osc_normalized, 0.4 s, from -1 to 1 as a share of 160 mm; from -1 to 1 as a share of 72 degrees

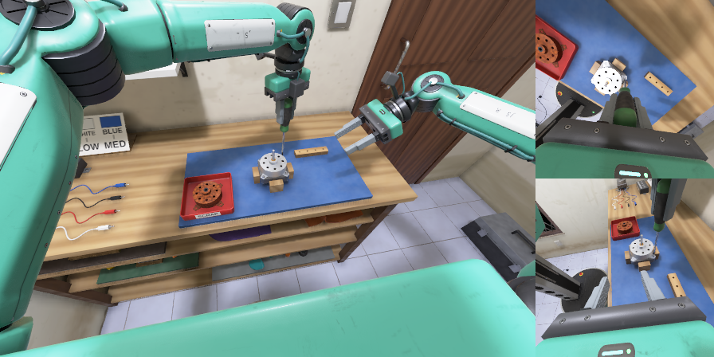R 509 -295 201, -1 82 -58, 100 0 0, 58. L 612 -152 229, 0 0 -100, 45 -89 0, 29. Base. Head -10 50. Camera 131 -16 548, 63 -11 -77, -17 -98 0

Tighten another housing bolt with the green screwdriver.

[0.000, 0.000, 0.000, 0.000, 0.000, 0.000, -0.06, -0.003, -0.004, -0.077, 0.002, 0.000, -0.031, 1.00, 0.000, 0.000, 0.000, 0.000, 0.000]
